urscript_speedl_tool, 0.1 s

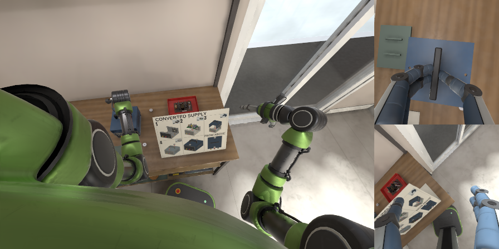R 315 585 345, 9 91 41, 86 14 -49, 126, tips 0 -75 146, 12 74 147, -12 74 147. L -397 801 480, -34 93 -14, -14 10 99, 8, tips 0 11 144, 12 -14 146, -12 -14 146. Base. Camera 1824, 0 89 46, 100 0 0

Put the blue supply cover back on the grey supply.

speedl(in_tool([0.000, 0.000, 0.000, 0.00, 0.00, 0.00]), a=5) # right
rq_move(0) # right
set_thumb([0.000, 0.000, 0.000]) # right
set_index([0.000, 0.000, 0.000]) # right
set_middle([0.000, 0.000, 0.000]) # right
speedl(in_tool([-0.012, 0.007, 0.042, 0.00, 0.00, 0.00]), a=5) # left
rq_move(255) # left
set_thumb([0.000, 0.000, 0.000]) # left
set_index([0.000, 0.000, 0.000]) # left
set_middle([0.000, 0.000, 0.000]) # left
set_base([0.000, 0.000, 0.00])
